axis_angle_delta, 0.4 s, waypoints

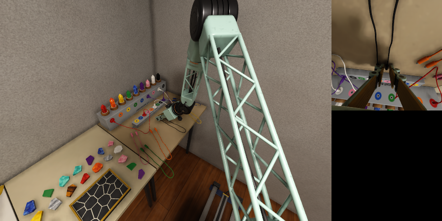R 872 232 29, 47 53 -71, -75 66 0, 22. Base. Head -2 40. Camera 65 207 774, 77 -3 -64, -4 -100 0

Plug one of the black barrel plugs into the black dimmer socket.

rotation: -0.26 -0.49 -0.83 0.1; gripper: 0.0
base: 0.0 0.0 0.1
head: 0.7 0.2
